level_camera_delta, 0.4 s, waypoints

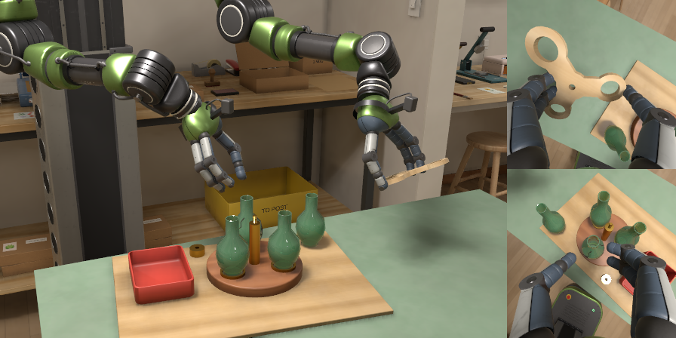R -39 395 1007, 50 81 -30, -45 -5 -89, 44, tips 0 -31 146, 12 30 147, -12 30 146. L 270 387 1003, 35 87 -35, -72 0 -70, 94, tips 0 54 145, 12 -57 147, -12 -57 146. Base. Camera 561, 0 35 94, 100 -1 0

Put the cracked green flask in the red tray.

R526542481501500500501t500500500i500500500m500500500 L500500500500500500485t500453491i500542496m500542496 B500500500
